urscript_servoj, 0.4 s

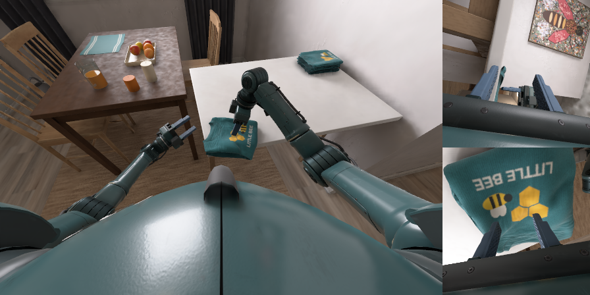R joints 48 8 -39 77 43 -102 -41, 529 -57 832, 3 20 -98, -99 16 1, 54. L joints 23 20 -26 54 151 -54 -31, 580 137 798, 61 -77 20, -5 22 97, 59. Torso joints 367. Base. Head 0 54. Camera 102 0 1285, 58 0 -81, 0 -100 0
servoj([0.8320, 0.1477, -0.6743, 1.3418, 0.7575, -1.7849, -0.7177]) # right
rq_move(130) # right
servoj([0.3933, 0.3419, -0.4455, 0.9345, 2.6316, -0.9369, -0.5327]) # left
rq_move(118) # left
set_torso([0.367])
set_base([0.000, 0.000, 0.0000])
set_head([0.0007, 0.9484])

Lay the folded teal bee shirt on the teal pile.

servoj([0.8284, 0.1477, -0.6759, 1.3368, 0.7558, -1.7779, -0.7211]) # right
servoj([0.4162, 0.2806, -0.3934, 0.8556, 2.5864, -0.9884, -0.5421]) # left
set_base([0.000, 0.000, 0.0001])
